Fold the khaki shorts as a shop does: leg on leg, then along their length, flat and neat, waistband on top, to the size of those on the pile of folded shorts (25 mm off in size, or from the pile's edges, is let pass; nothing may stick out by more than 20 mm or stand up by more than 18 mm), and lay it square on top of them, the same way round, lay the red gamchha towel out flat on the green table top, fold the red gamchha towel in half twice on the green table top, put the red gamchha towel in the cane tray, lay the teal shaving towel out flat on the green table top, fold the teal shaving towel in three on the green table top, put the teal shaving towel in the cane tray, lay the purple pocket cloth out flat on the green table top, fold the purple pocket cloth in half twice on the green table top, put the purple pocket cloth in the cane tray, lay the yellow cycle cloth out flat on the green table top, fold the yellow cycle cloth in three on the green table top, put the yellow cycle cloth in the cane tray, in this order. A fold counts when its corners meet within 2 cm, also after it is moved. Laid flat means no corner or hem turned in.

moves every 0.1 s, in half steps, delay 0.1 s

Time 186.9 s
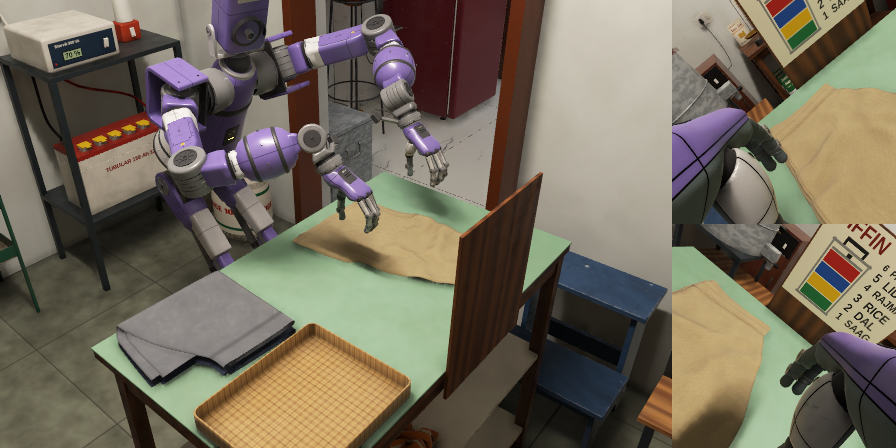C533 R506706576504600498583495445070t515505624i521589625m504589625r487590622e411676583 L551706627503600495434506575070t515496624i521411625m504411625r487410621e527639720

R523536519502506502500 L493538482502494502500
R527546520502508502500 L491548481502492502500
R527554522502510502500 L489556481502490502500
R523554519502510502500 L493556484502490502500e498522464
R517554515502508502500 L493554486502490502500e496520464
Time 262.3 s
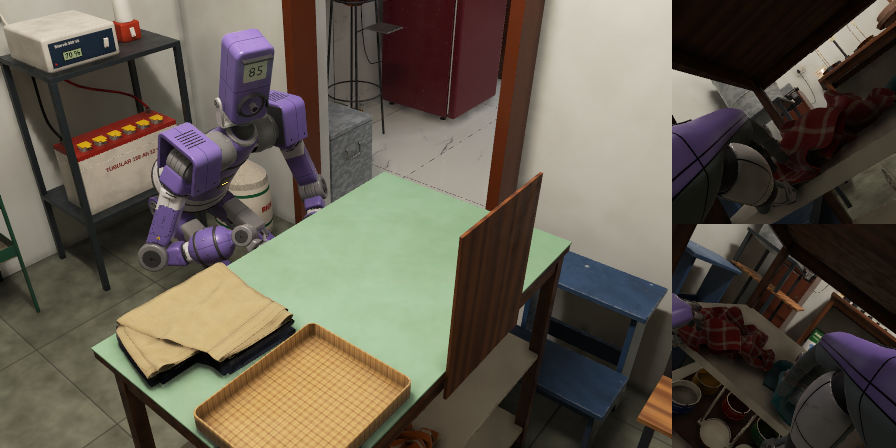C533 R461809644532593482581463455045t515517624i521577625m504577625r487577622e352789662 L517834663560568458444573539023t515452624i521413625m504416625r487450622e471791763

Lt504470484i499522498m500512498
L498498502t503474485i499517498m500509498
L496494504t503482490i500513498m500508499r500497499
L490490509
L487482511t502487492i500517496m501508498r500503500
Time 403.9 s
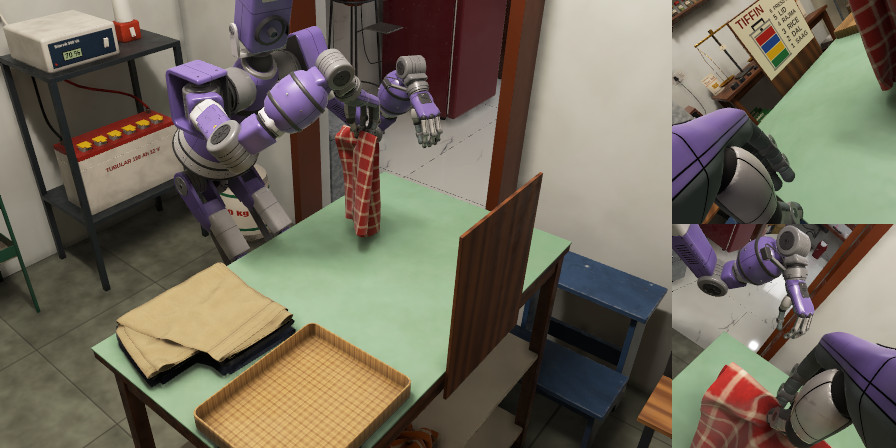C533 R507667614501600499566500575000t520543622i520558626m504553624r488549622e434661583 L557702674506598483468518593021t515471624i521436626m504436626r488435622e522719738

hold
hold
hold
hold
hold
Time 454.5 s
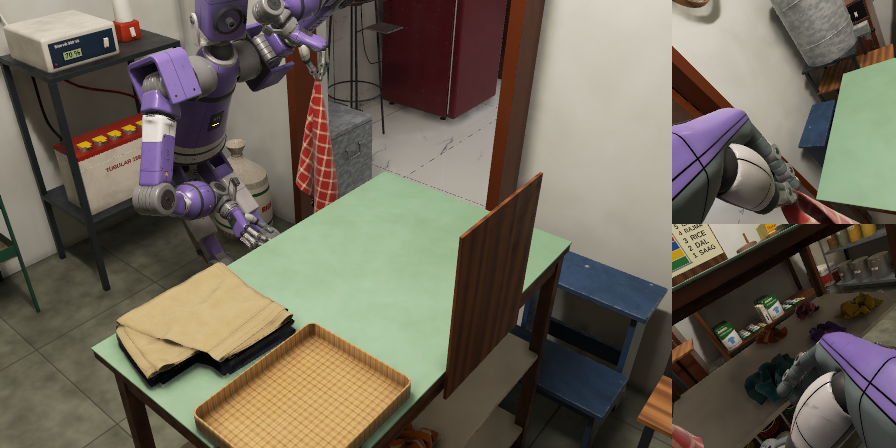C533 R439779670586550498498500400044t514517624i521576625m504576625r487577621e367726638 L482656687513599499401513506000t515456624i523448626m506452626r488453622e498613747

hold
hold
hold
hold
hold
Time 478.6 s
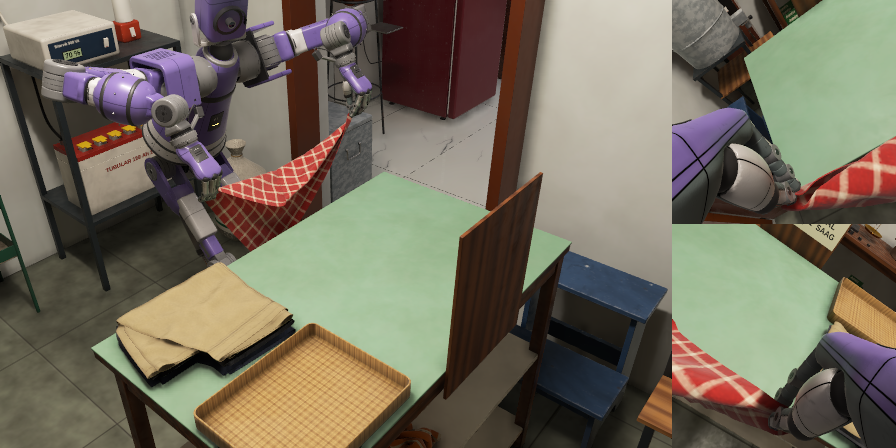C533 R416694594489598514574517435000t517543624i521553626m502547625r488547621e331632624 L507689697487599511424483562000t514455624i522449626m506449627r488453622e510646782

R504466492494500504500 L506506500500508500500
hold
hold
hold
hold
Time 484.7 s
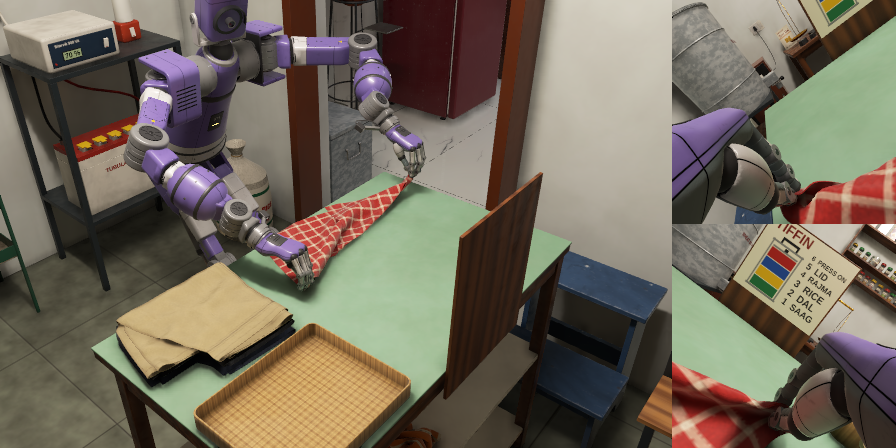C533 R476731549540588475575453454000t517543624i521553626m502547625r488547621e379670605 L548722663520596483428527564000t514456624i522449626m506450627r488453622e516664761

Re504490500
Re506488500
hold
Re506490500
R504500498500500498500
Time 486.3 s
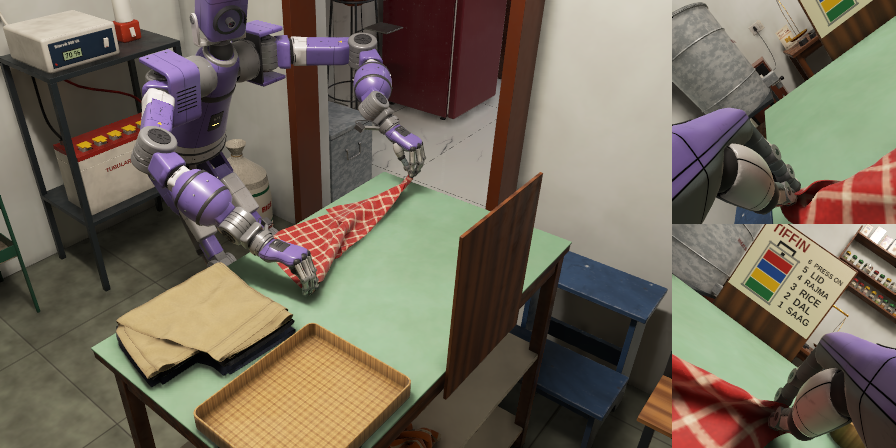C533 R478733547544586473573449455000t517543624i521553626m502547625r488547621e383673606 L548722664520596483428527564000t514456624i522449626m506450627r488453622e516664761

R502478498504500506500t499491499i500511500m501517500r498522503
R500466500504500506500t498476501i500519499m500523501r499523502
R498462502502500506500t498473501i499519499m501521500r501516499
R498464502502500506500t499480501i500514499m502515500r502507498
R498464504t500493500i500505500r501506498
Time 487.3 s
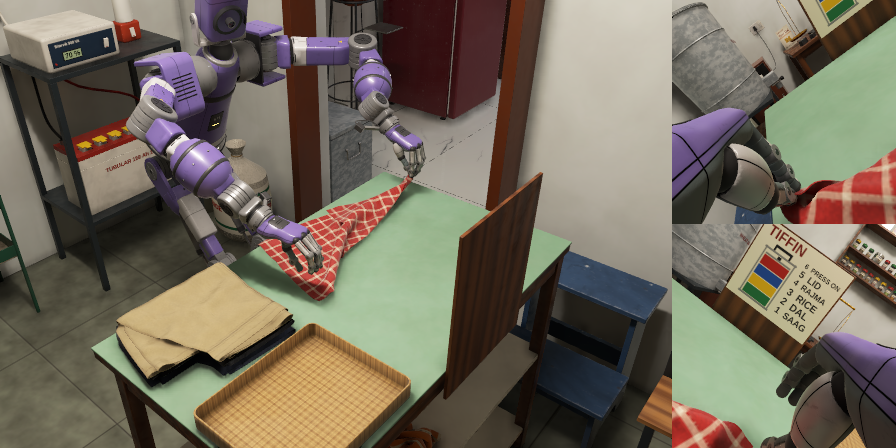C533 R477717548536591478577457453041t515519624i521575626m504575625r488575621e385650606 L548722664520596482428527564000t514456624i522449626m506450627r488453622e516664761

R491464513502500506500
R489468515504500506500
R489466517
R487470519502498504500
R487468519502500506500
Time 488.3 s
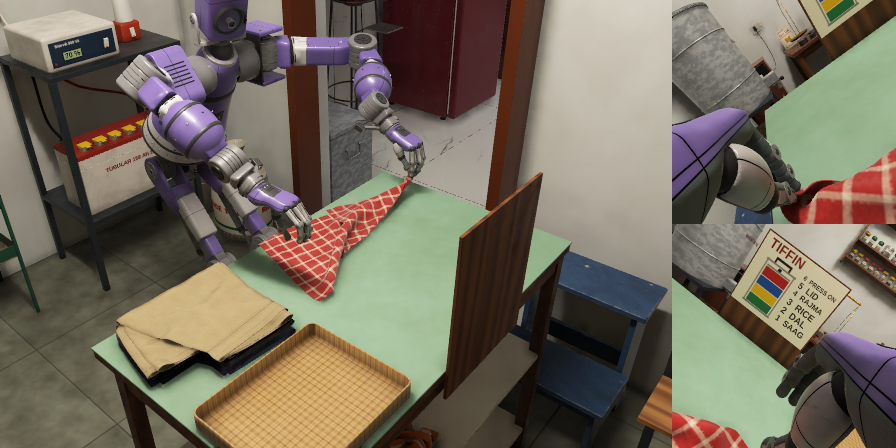C533 R471702556529594482580466451041t515519624i521575626m504575625r488575621e383630612 L548722664520596482428527564000t514456624i522449626m506450627r488453622e516664761

hold
hold
R498502500
R490504501500500498500
R480510501
R468514502502500496500
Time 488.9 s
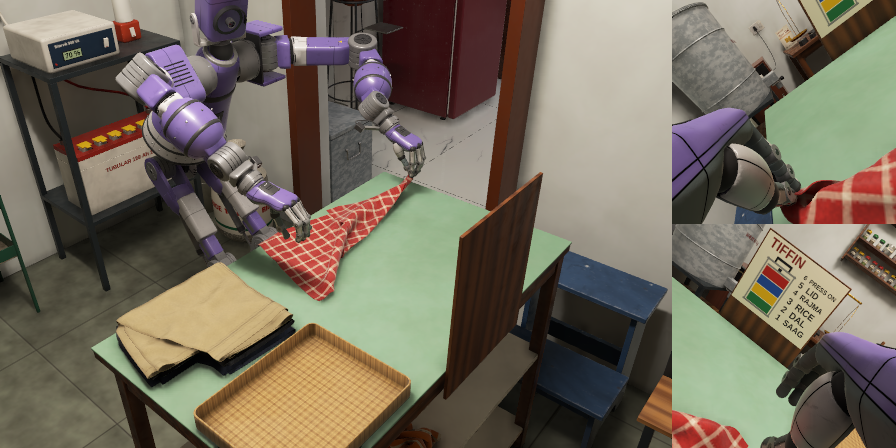C533 R469703557530594482580466451041t515519624i521575626m504575625r488575621e380630612 L548722664520596482428527564000t514456624i522449626m506450627r488453622e516664761

R460518504502498494500
R450522507502498494500
R445526511500500494500e427532490
R441528518500500492500e418536495
R439528524499500490500e410544499
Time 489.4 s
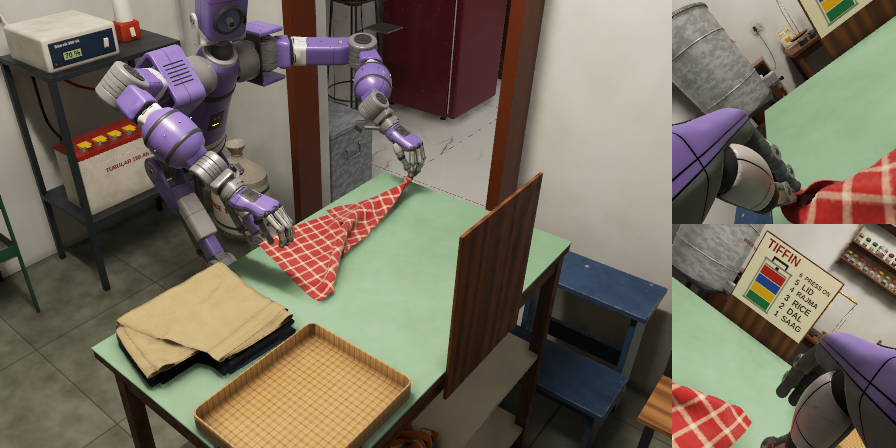C533 R458708558534592483578462451041t515519624i521575626m504575625r488575621e364637609 L548722664520596482428527564000t514456624i522449626m506450627r488453622e516664761

R438528530499500490500e406554504
R440526538497502490500e401564512
R443524546497502490500e401570520
R447522551497500490500e407574528
R451518557495500490500e410578537
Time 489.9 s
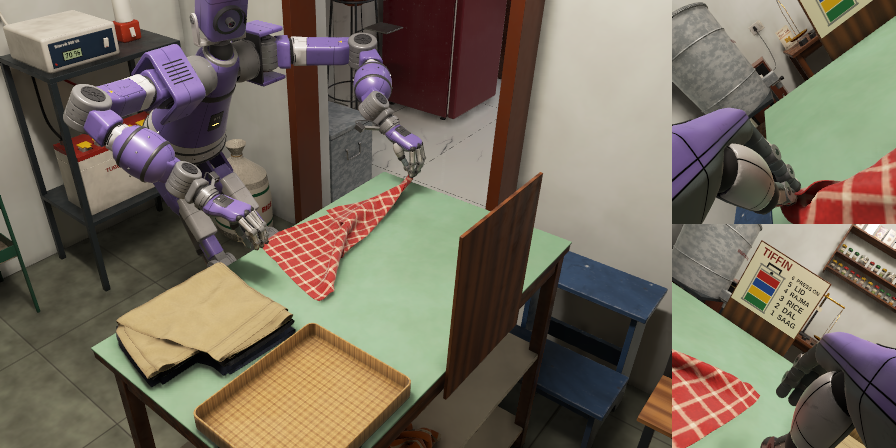C533 R443714568543588481574454451041t515519624i521575626m504575625r488575621e339653613 L548722664520596482428527564000t514456624i522449626m506450627r488453622e516664761

R456514563496500492500e415586545
R462508568496500492500e423588553
R470502572496498492500e435588558
R476496570494496494500e446584561
R482490569494494494500e456586565
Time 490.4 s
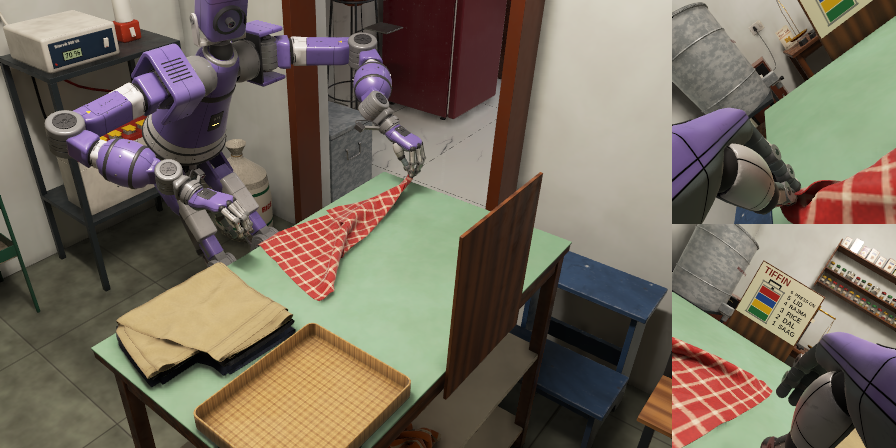C533 R433716585549584477570446453041t515519624i521575626m504575625r488575621e320676628 L548722664520596482428527564000t514456624i522449626m506450627r488453622e516664761

R484488567492494494500e466578564
R488486563492494494500e474570562
R491484559492494494500e482562559
R495480550492494494500e489554553
R495482544492494494500e493544547
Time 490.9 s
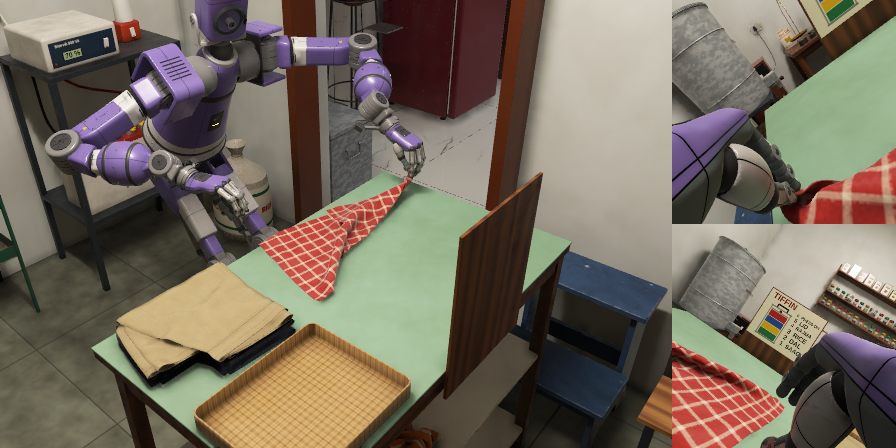C533 R430712601555580474569440460041t515519624i521575626m504575625r488575621e315694643 L548722664520596482428527564000t514456624i522449626m506450627r488453622e516664761

R496486536494494496500e496536538
R498488526496496498500e500526526
R499490518496496498500e501518518
Re501508510
hold
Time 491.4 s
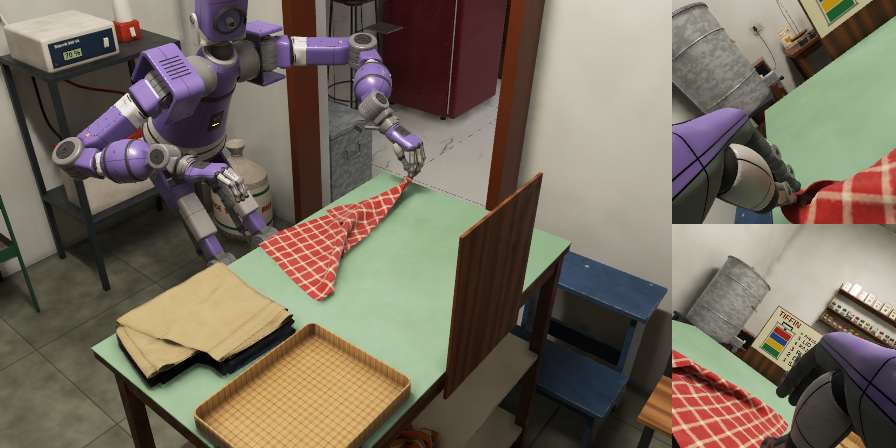C533 R430709609558577472569436466041t515519624i521575626m504575625r488575621e314700650 L548722664520596483428527564000t514456624i522449626m506450627r488453622e516664761

hold
hold
hold
R500516502498498496500
R500536502495496490500
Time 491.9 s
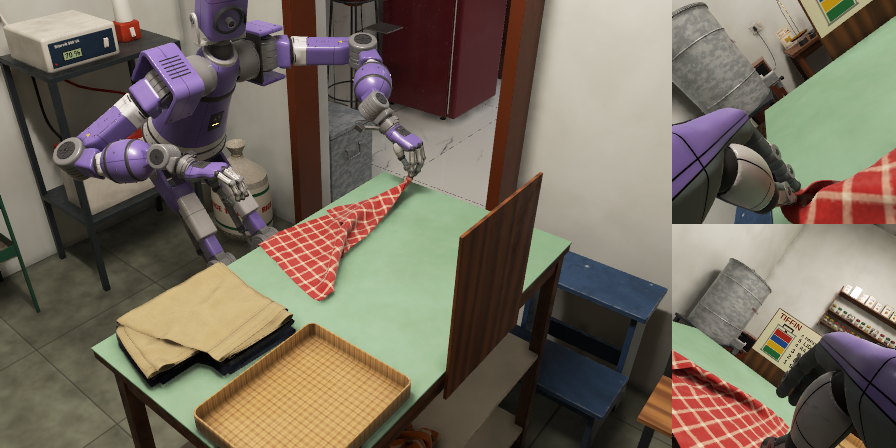C533 R430709609558576472569435467041t515519624i521575626m504575625r488575621e314701651 L548722664520596483428527564000t514456624i522449626m506450627r488453622e516664761

R500558500495494486500
R500570500493492482500
R502578502493492480500
R502580504493492478500
R506580504491492477500
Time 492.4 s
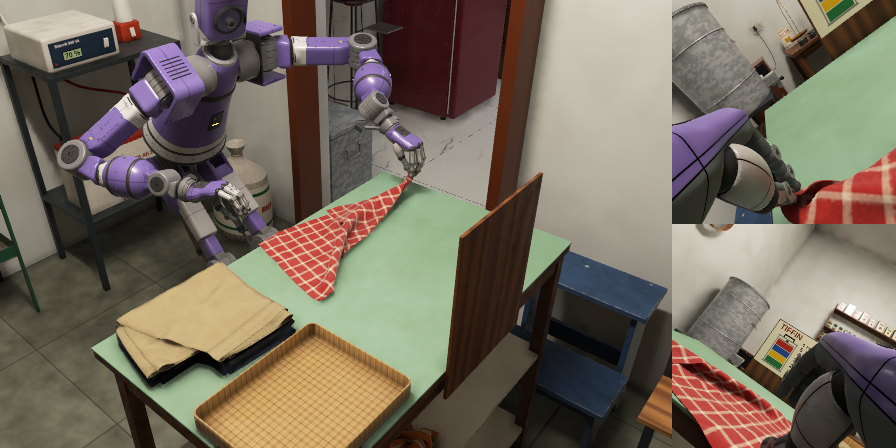C533 R430725609570566471560424475041t515519624i521575626m504575625r488575621e315706658 L548722664520596483428527564000t514456624i522449626m506450627r488453622e516664761

R508578504491492477500
R510564503493494480500
R508544504495496486500
R506522502498498492500
R502508500
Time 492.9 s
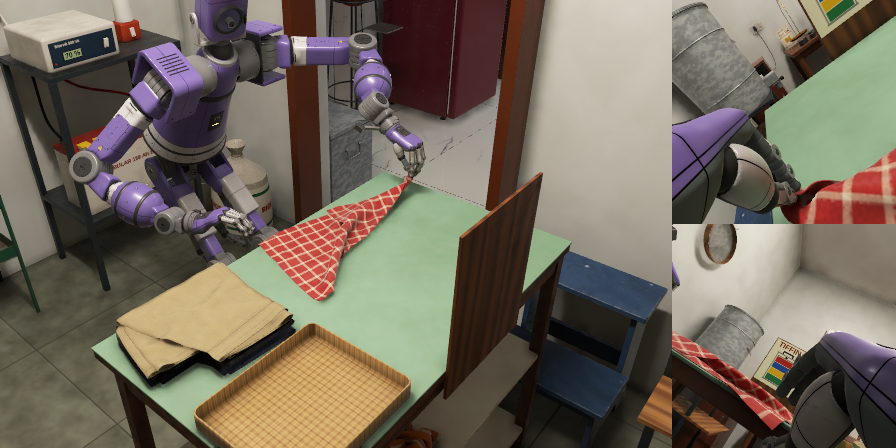C533 R433740610581551471548414483041t515519624i521575626m504575625r488575621e321713658 L548722664520596483428527564000t514456624i522449626m506450627r488453622e516664761

hold
hold
R504500498
R506500498500502500500
R510502495500506500500
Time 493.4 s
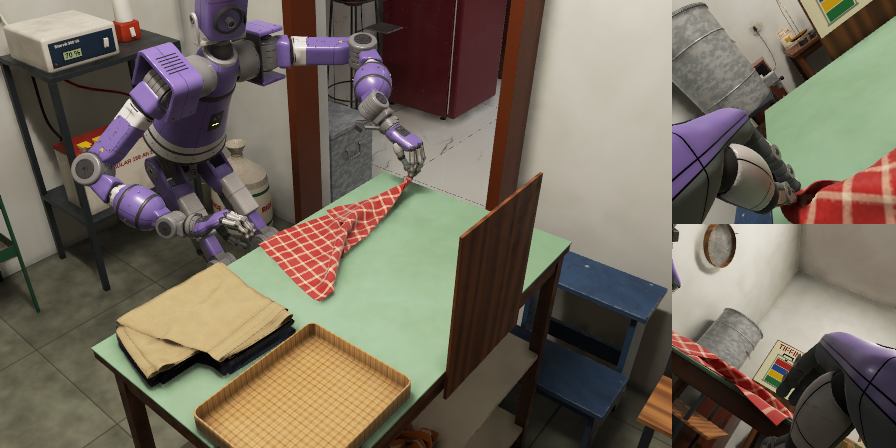C533 R434741610582550471547414483041t515519624i521575626m504575625r488575621e321714658 L548722664520596483428527564000t514456624i522449626m506450627r488453622e516664761

R514502495500508500500
R516502495500508500500
R516502495500508500500
R516502495500508500500
R516502495500508500500
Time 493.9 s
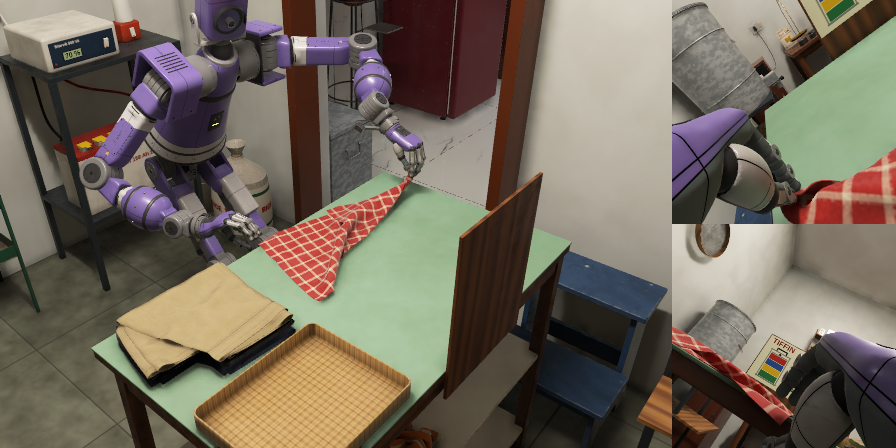C533 R437741608579550465546413480041t515519624i521575626m504575625r488575621e325720662 L548722664520596483428527564000t514456624i522449626m506450627r488453622e516664761

R516502493500508500500
R516502493500506500500
R515500491
R515500491
R517500491
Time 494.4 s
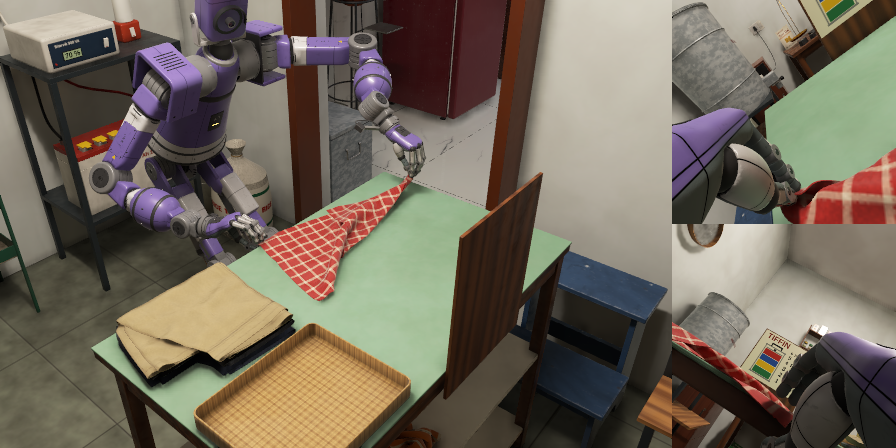C533 R441742606578550462545413478041t515519624i521575626m504575625r488575621e330724664 L548722664520596483428527564000t514456624i522449626m506450627r488453622e516664761

R517500491
R514506493
R508510496
R500510502
R494506506
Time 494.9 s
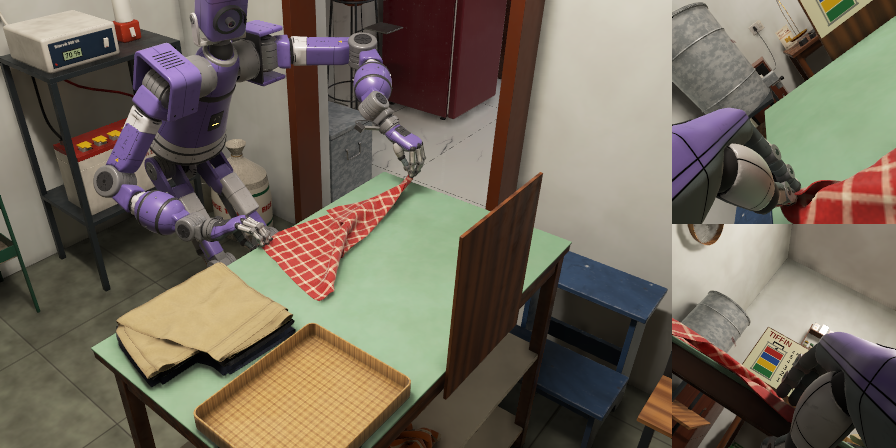C533 R444743604578550462545413478041t515519624i521575626m504575625r488575621e333725662 L548722664520596483428527564000t514456624i522449626m506450627r488453622e516664761

R490502509
R488496509
R490492507
R494490504
hold
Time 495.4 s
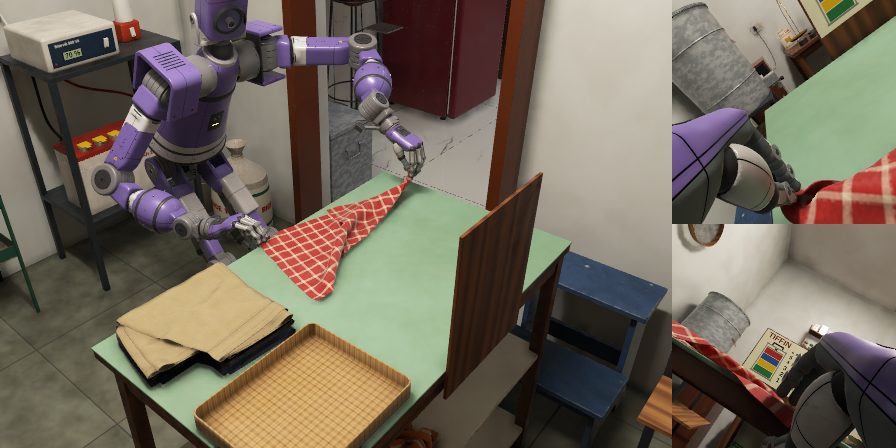C533 R442742606578550462545413478041t515519624i521575626m504575625r488575621e331724664 L548722664520596482428527564000t514456624i522449626m506450627r488453622e516664761

hold
hold
Rt500505500i500494500m500495500r500495500
R500498500
Rt500505500i500494500m500495500
Rt500504500i500494500m500495500r500495500
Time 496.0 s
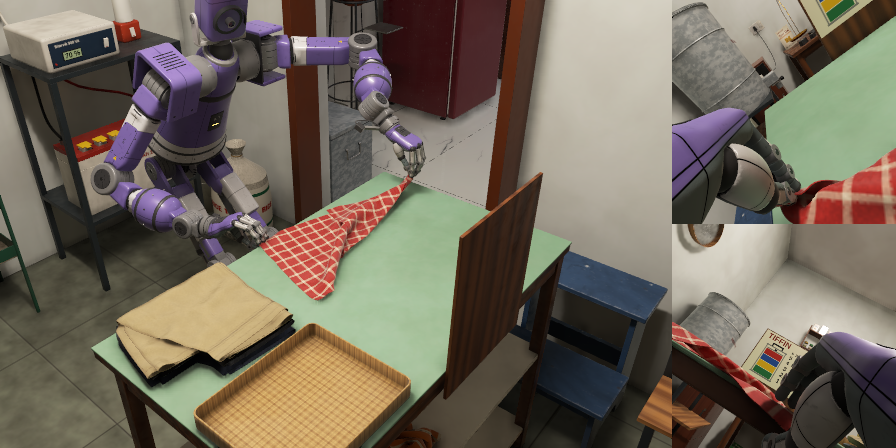C533 R442742606578550462545413478031t515524624i521569626m504570625r488570621e330724664 L548722664520596483428527564000t514456624i522449626m506450627r488453622e516664761

Rt500504500i500494500m500495500
Rt500504500i500494500m500495500r500496500
Rt500504500i500494500m500495500r500495500
Rt500504500i500494500m500495500
Rt500504500i500493500m500494500r500495500
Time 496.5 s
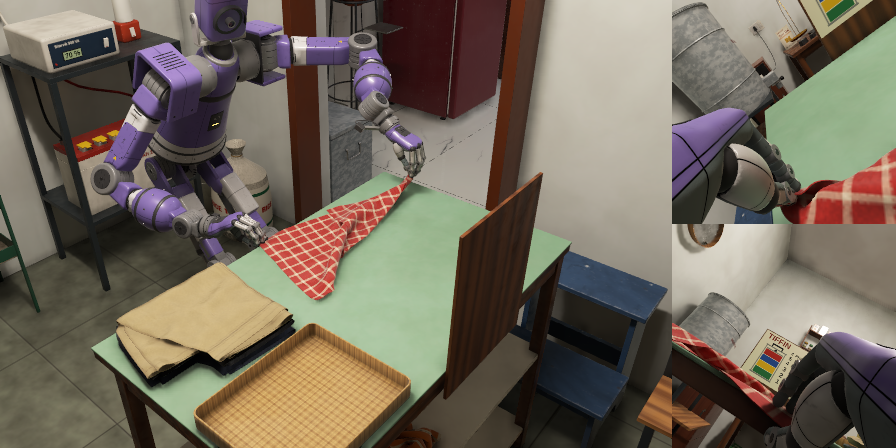C533 R442741606578550462545413478019t515529624i521562626m504564626r488563621e330724664 L548722664520596482428527564000t514456624i522449626m506450627r488453622e516664761

Rt500504500i500492499m500494499r500495500
Rt500504500i500491499m500493499
Rt500505500i500491499m500498499r500495500
Rt500505500i500492499r500495500
Rt500505500i500492498r500495500
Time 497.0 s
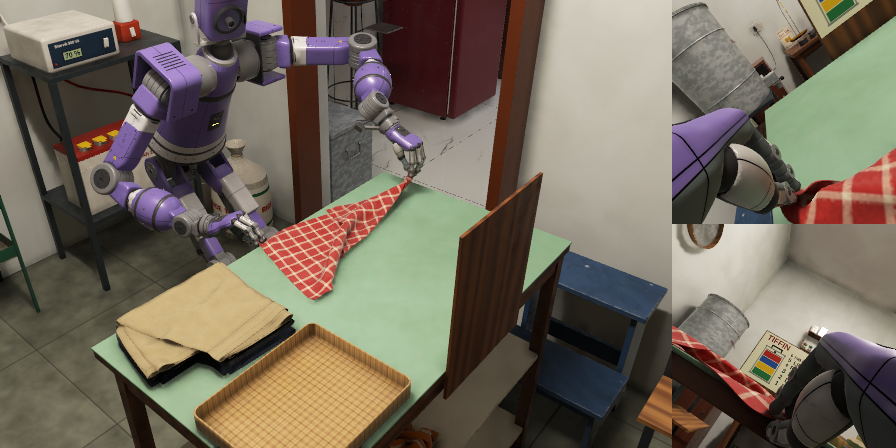C533 R442741607578550462545413478007t515535624i521552626m504562626r488556622e330724664 L548722664520596482428527564000t514456624i522449626m506450627r488453622e516664761

Rt500505500r500495500
Rt500505500r500495500
Rt500507500r500495500
Rt500508499i499498499r500495500
Ri499497499m500499500r500498500
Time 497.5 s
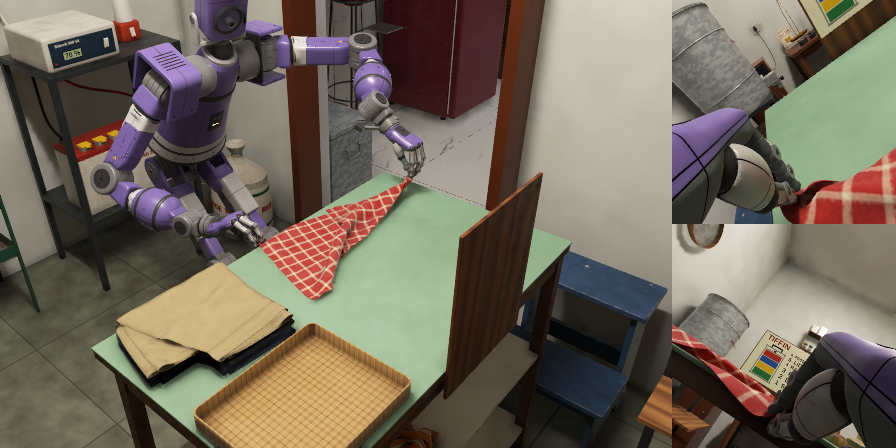C533 R442741607578550462545413478003t514538626i522552626m504562626r488549622e330724664 L548722664520596482428527564000t514456624i522449626m506450627r488453622e516664761

Rt502516494i498489496m500495499
Rt504528487i498481492m500492497r500501500
Rt505537480i497475488m500489495
hold
R502504498t506535481
hold
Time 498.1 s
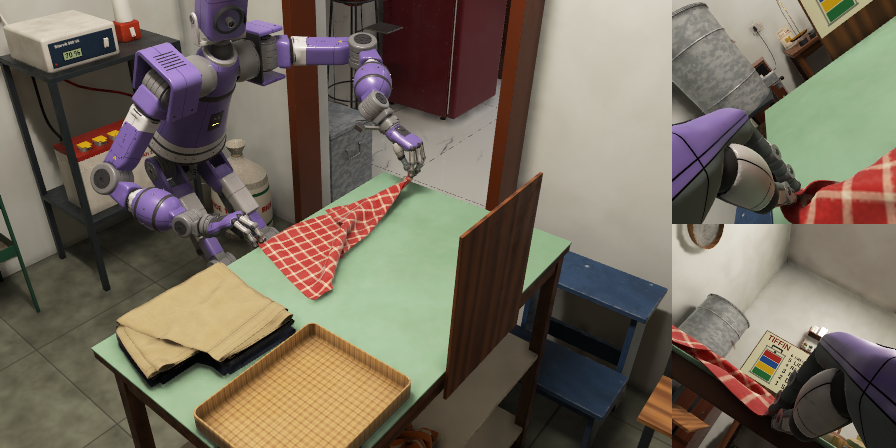C533 R442741607578549462544413478000t513543624i522551626m504561625r488549622e330724664 L548722664520596482428527564000t514456624i522449626m506450627r488453622e516664761

R500502498t506533482
hold
R502500500
hold
R502498498
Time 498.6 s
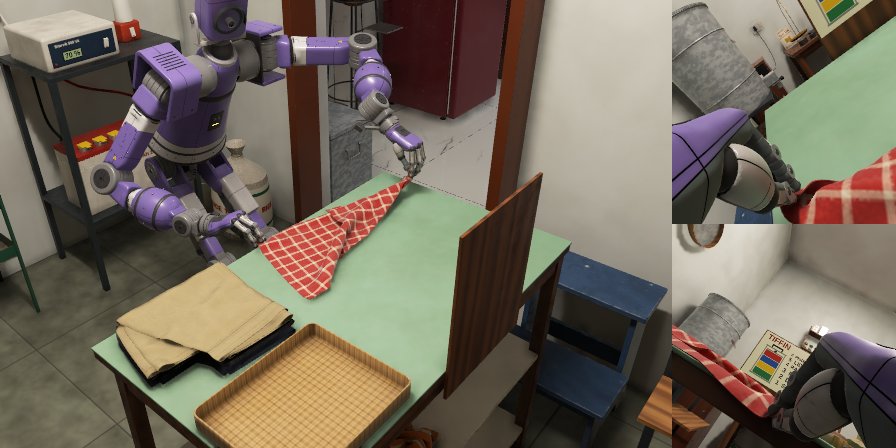C533 R442741607578550462545413478000t513544624i522551626m504560624r488549622e330724664 L548722664520596482428527564000t514456624i522449626m506450627r488453622e516664761

R500498498
R500496498
hold
R500496500
hold
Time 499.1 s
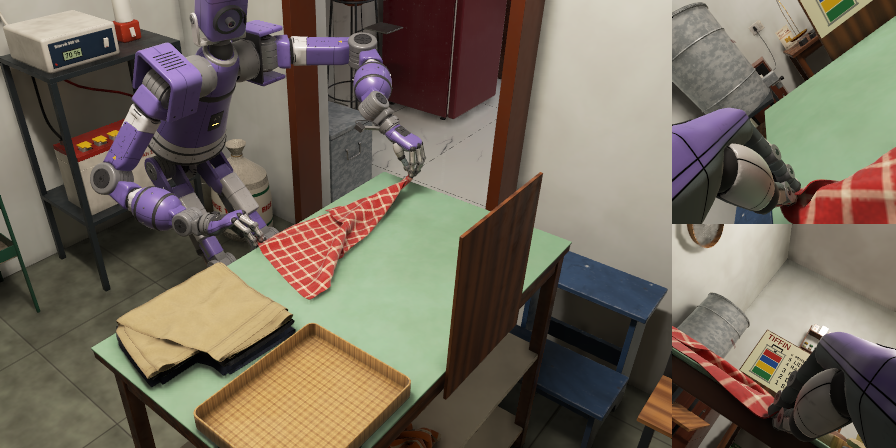C533 R442740607578550462545413478000t513544624i522550626m504559624r488549622e330724664 L548722664520596482428527564000t514456624i522449626m506450627r488453622e516664761

R498498502
hold
hold
hold
R500492498502502506500
R500482498507502512500
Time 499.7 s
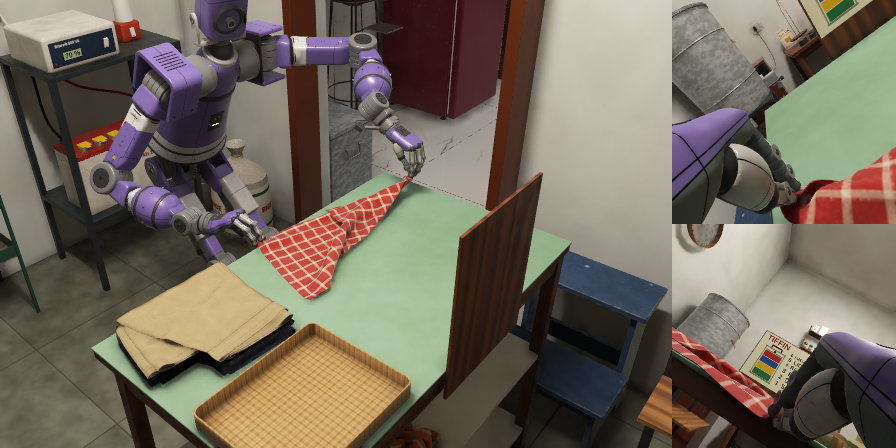C533 R442740607578550462545414478000t513544624i522550626m504559624r488549622e330724664 L548722664520596483428527564000t514456624i522449626m506450627r488453622e516664761

R500468498511504519500
R498462498514504525500
R498458498514504529500
R498458498514504529500
R498466498511504523500
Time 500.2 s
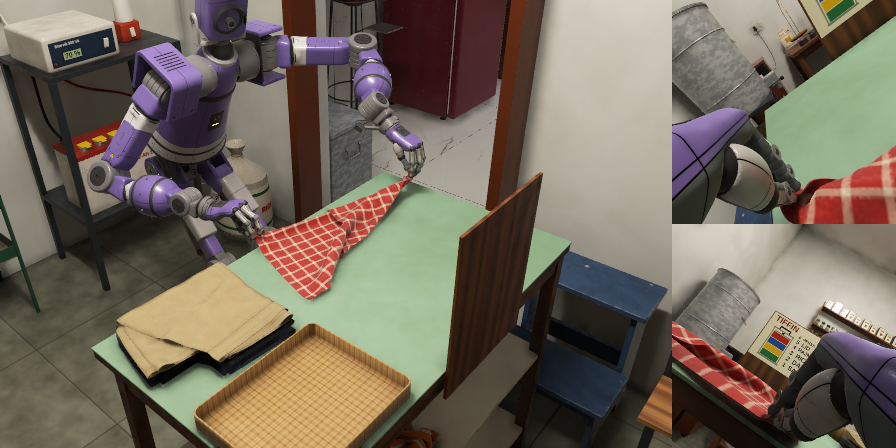C533 R441732606564569466561427468000t513545623i522550626m504560624r488549622e329722661 L548722664520596482428527564000t514456624i522449626m506450627r488453622e516664761

R498476498509504517500
R500488498
hold
hold
hold
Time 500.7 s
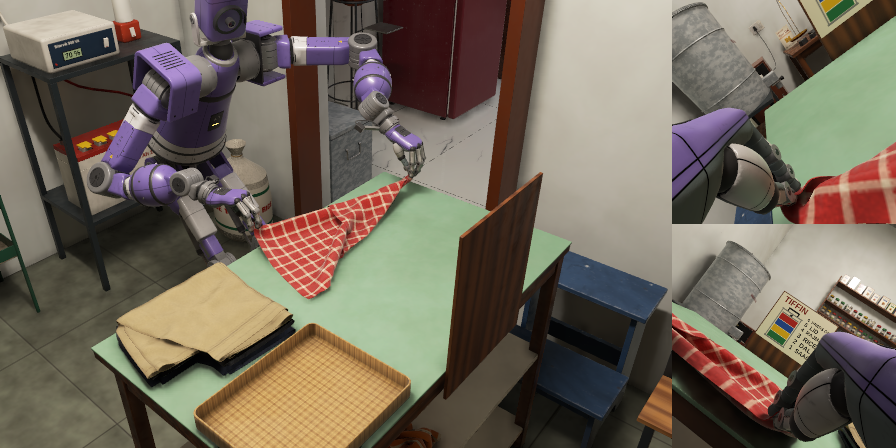C533 R441728606556576469567435463000t512545623i522550626m504560624r488549622e330722658 L548722664520596483428527564000t514456624i522449626m506450627r488453622e516664761

hold
hold
R500488496504502504500 L496490502
R501472490507502510500 L492478506502500502500
R503454486509504513500 L489462511
R505444484511504517500 L485454513502500504500
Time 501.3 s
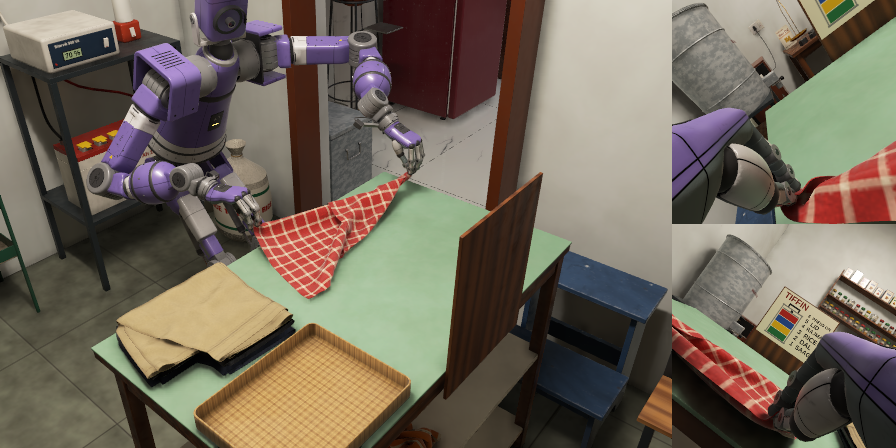C533 R441723604552581471570441459000t512545623i522550626m504560624r488549622e332720653 L546718665519597483427525564000t514456624i522449626m506450627r488453622e516662763

R505440482511506519500 L483450517502500504500
R505440482511506519500 L481450515504500504500
R503442482511506519500 L481450517504500504500
R501442484511504519500 L479450517e497470516
R501444486513504519500 L479452517502500504500
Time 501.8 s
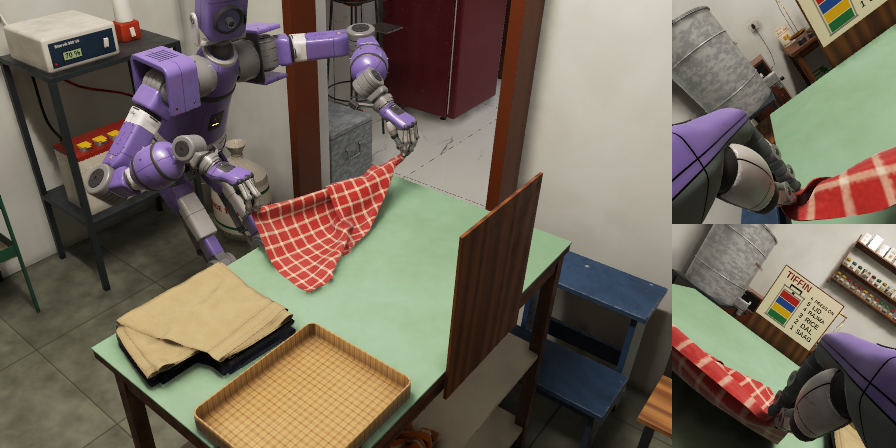C533 R441708600536591478576458451000t512545623i522550626m504560624r488549622e340711632 L541705669516598486427522564000t514455624i522449626m506450627r488453622e515656768

R501444488513506519500 L479450519504500504500
R499444488511506519500 L479450519504500504500
R497444490511506519500 L477452519504500504500
R495446490511506515500 L477452519504500506500
R496444492509504512500 L479450519504500508500
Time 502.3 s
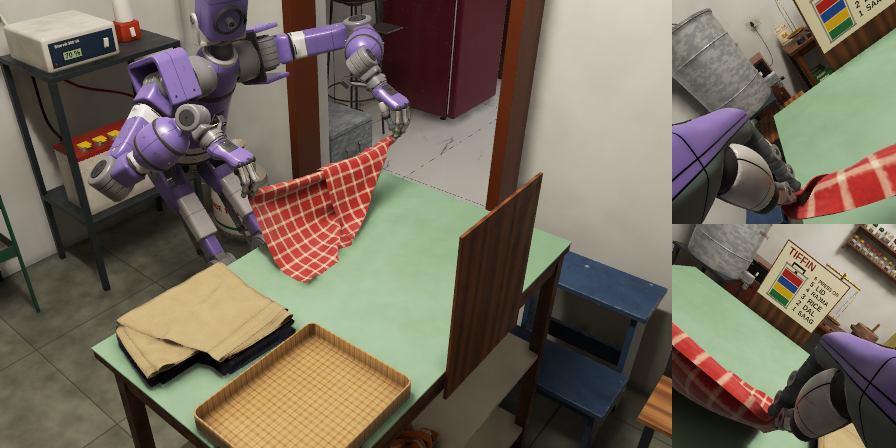C533 R440694598519597486579476443000t512545623i522550626m504560625r488549622e350697617 L535693674513599489426517565000t514455624i522449626m506450627r488453622e513650772

R496442494509504510500 L477446519506500508500
R496442494509506512500 L477446519506500508500e492470506
R496442496509506512500 L475444520506500508500
R494444496507504512500e533450476 L475448522506500508500
R494448498507504510500e519442479 L473452522506502506500
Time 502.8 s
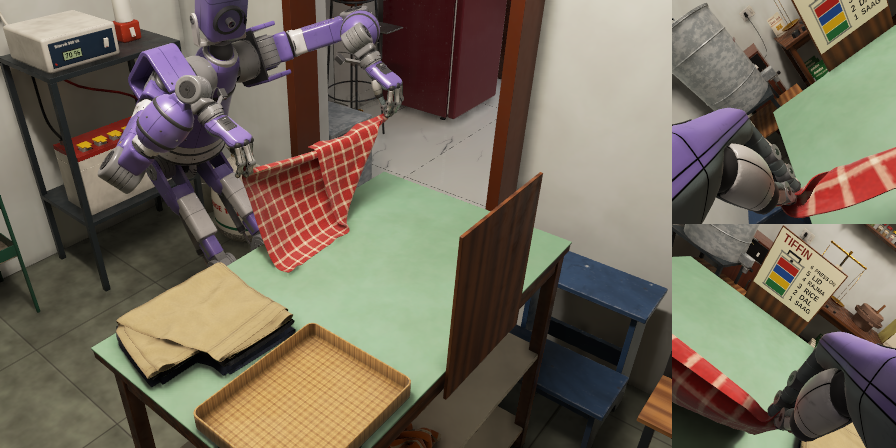C533 R438679597509599493578489438000t512545623i522550626m504560625r488549622e361686610 L529679680506600494425508565000t514455624i522449626m506449627r488453622e511644774

R492454498507506510500e515442483 L471456524506502506500
R492462498509506512500e511448485 L469462524506500508500
R492468498509506512500e511454489 L469470526506500508500
R490476503509504512500e512462493 L468476528509500510500
R486480507509502512500e506470496 L466480530509500512500e496496506
